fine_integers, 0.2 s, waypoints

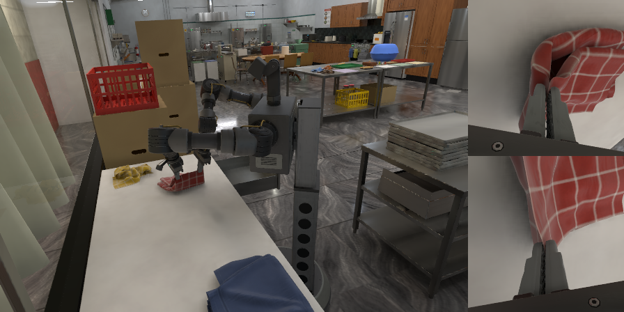R 462 -11 901, 30 -12 -95, 72 -62 31, 2. L 550 89 901, 12 -33 -94, 72 -62 31, 4. Base. Camera -148 1330 1604, 27 -88 -40, -96 -27 -5
46152,-1109,90118,26091,12219,3305,227,54958,8917,90134,25444,11265,-402,403,0,0,0

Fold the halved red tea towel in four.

43353,1266,86901,26081,12226,3312,0,52150,11291,86913,25428,11235,-290,60,0,0,-1
